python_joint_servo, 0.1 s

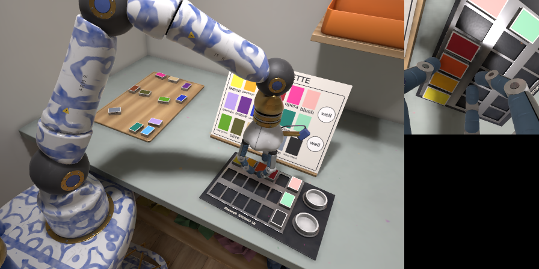R joints 21 25 -46 101 17 61 118, 292 -381 42, -3 -4 -100, -98 19 2, 37, tips 0 -53 147, 11 7 147, -11 7 146. Torso joints 372. Base. Camera -199 -407 540, 72 26 -64, 37 -93 4
arm.servo_j([0.367, 0.428, -0.806, 1.758, 0.297, 1.073, 2.067])
arm.gripper.move(0.037)
arm.move_thumb(0.000, -0.053, 0.147)
arm.move_index(0.011, 0.007, 0.147)
arm.move_middle(-0.011, 0.007, 0.146)
torso.move(0.372)
base.move(0.000, 0.000, 0.000)

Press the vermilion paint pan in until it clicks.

arm.servo_j([0.382, 0.448, -0.816, 1.730, 0.266, 1.148, 2.061])
arm.gripper.move(0.039)
arm.move_index(0.012, 0.008, 0.147)
arm.move_middle(-0.012, 0.007, 0.147)
